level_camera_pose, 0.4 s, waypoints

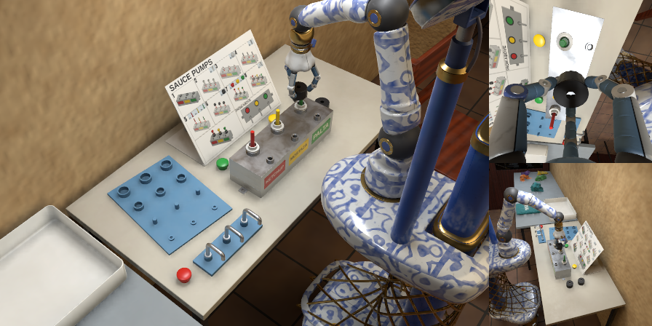R 157 1103 1391, 1 100 1, 52 1 -85, 50, tips 0 -32 147, 29 17 147, -29 17 147. Base. Camera 2153, -1 72 69, 100 1 0
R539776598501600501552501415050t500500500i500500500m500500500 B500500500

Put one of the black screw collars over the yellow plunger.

R524777589500600501574500432036t500508498i490494497m510494497
